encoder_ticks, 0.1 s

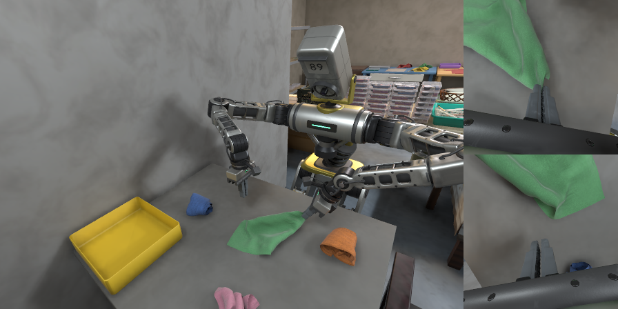R joints 107 39 -109 105 102 -78 -30, 430 -143 111, -1 3 -100, 100 5 -1, 5. L joints 105 47 -123 131 78 -37 8, 336 68 53, 11 -49 -87, -98 -22 0, 2. Torso joints 331. Base. Camera 943 330 637, -63 -63 -45, -68 73 -8
3264,2488,813,3239,3212,1161,1706,5,3243,2582,645,3542,2940,1630,2144,2,331,0,0,2048

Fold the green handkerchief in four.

3252,2458,807,3227,3200,1175,1804,7,3242,2582,645,3542,2941,1630,2143,5,331,0,0,2048
